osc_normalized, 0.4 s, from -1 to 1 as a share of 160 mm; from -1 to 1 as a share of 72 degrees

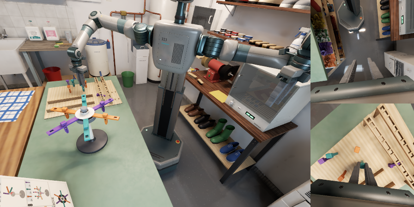R 287 -662 958, 0 0 -100, -2 100 0, 17. L 362 551 1273, -1 1 -100, -70 71 1, 44. Base. Camera 1033 218 1595, -76 -24 -60, -37 92 10

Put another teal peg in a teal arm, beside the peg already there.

[0.000, -0.001, 0.234, 0.000, 0.000, 0.000, 0.86, 0.000, 0.000, 0.000, 0.000, 0.000, 0.000, 0.32, 0.000, 0.000, 0.000]
